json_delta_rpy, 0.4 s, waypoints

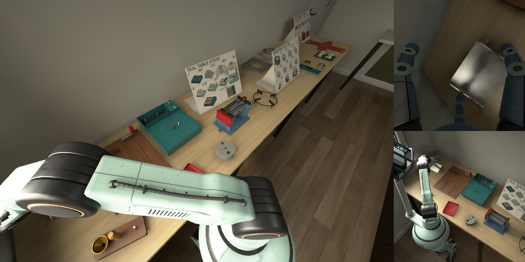R 586 461 72, 65 0 -76, -76 -2 -65, 142, tips 0 -82 147, 71 41 147, -71 41 147. Base. Camera 24 158 700, 46 -43 -78, -69 -73 0

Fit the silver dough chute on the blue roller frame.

{"arm": {"position": {"x": -1.5, "y": 0.3, "z": -17.2}, "rotation": {"roll": -0.1, "pitch": -0.1, "yaw": 0.0}, "thumb": {"thumb_x": 0.0, "thumb_y": -0.1, "thumb_z": 0.3}, "index": {"index_x": 0.3, "index_y": 0.2, "index_z": 0.0}, "middle": {"middle_x": 0.1, "middle_y": 0.2, "middle_z": 0.0}}, "base": {"forward": 0.1, "left": 0.1, "turn_left": 0.0}}
